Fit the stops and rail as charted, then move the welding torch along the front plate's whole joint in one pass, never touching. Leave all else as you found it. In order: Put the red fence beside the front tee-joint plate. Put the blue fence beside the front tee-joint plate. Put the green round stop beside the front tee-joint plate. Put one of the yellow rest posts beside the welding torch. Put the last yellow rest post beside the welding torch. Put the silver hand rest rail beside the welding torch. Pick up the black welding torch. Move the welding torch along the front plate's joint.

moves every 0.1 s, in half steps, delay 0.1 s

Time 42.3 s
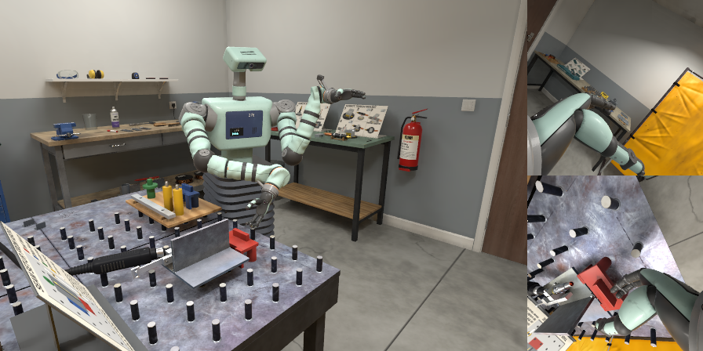C516 R487610505446505416505600502046t513510604i518569606m504569605e442574552 L581514561495508400400505505081t513510603i518411604m503411605e531580602

R477464513521490475500
R479476513521490475500
R479482513521490473500e442488485
R479482513521490473500e442490487
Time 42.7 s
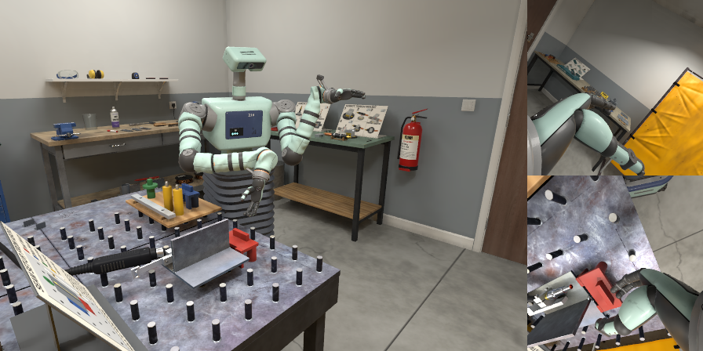C516 R482603508458530414525595521046t513510604i518569606m504569605e426572547 L581514561495508400400505505081t513510603i518411604m503411605e531580602

R477482511521490473500
R477482511521490473500
R477482511523490473500
R479482511523490475500
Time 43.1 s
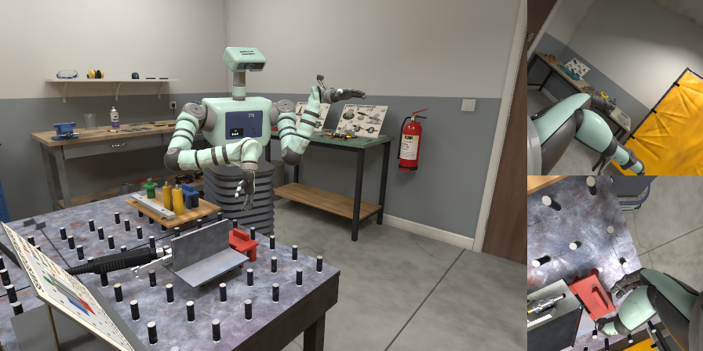C516 R479601511471548417539585536046t513510604i518569606m504569605e416571546 L581514561495508400400505505081t513510603i518411604m503411605e531580602

R479482513521488475500
R479484513521488473500
R479484511523490473500
R479484511523490473500
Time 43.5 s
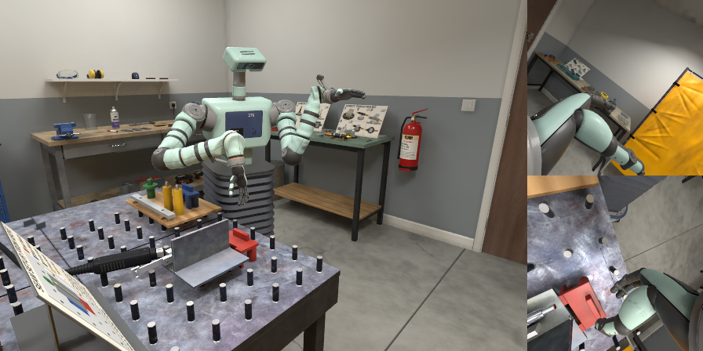C516 R475598513490565425550568553046t513510604i518569606m504569605e404571548 L580514561495508400400505505081t513510603i518411604m503411605e531580602

R479484511521490473500
R479484509521490473500e464514520
R479484511521488475500e468514522
R479484511521488475500
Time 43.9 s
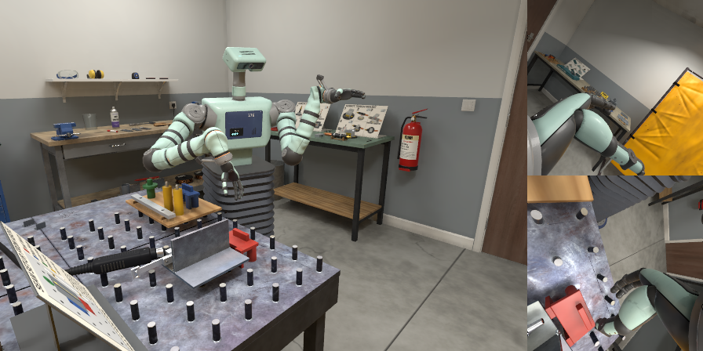C516 R470595516512578439558545569046t513510604i518569606m504569605e392573553 L580514561496508400400505505081t513510603i518411604m503411605e531580602

R479486511521490473500
R479486511521490473500
R481486508519490476500
R485488508518490480500
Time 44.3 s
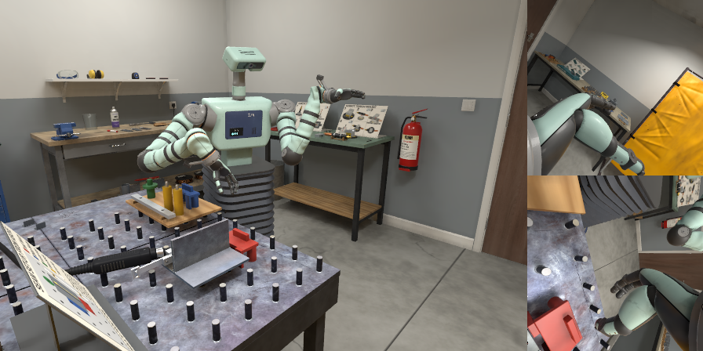C516 R467593518531582451559524577046t513510604i518569606m504569605e387575557 L580514561496508400400505505081t513510603i518411604m503411605e531580602

R489490507514492484500
R493492505509496489500
hold
R500498504
